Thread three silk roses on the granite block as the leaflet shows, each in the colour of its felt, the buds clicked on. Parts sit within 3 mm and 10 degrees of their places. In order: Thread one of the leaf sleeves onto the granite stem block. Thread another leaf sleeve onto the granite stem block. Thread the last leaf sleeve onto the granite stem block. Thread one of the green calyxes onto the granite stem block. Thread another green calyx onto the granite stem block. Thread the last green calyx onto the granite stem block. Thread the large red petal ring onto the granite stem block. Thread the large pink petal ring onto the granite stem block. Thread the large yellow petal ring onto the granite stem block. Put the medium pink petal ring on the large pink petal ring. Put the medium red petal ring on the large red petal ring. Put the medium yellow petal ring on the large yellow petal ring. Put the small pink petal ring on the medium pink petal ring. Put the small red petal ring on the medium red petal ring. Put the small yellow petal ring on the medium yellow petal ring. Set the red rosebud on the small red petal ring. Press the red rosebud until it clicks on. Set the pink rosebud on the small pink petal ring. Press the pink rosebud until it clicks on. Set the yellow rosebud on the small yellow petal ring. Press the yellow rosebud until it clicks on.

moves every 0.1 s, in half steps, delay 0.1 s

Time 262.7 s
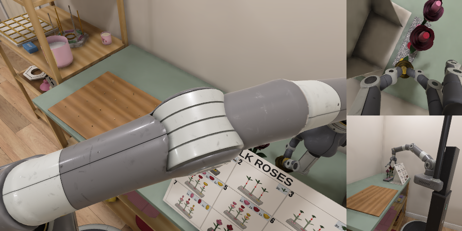C548 R586644343481598507526498596008t500483674i530610669m500515677r470612667e509563301

R500532500t500521491m500466482r500495503
R501518498t500520491i500499501m500467483r500495503
R501504498t500516493i500499500m500472487r500497501
R501502498t500516494i500501499m500473488
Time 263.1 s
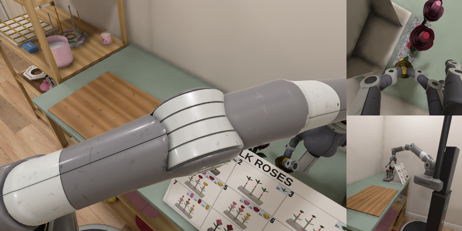C548 R586644343481598507526498596008t500483674i530609670m500515677r470605672e509563301

hold
Rt500516493i500499500r500499500
hold
Rr500500501
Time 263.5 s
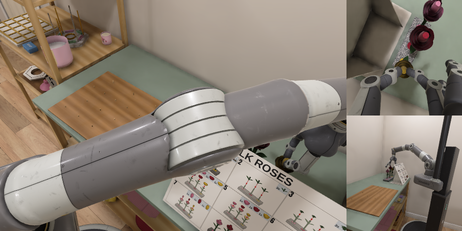C548 R587644343480598507526498596008t500483675i530608670m500514677r470603672e509563301

R501502498i500496502
R501498498t500516493i500494503m500474488r500497502
R501494498t500512495i500492504m500480491r500497501
R501488498t500509497i500492504m500485494r500498501
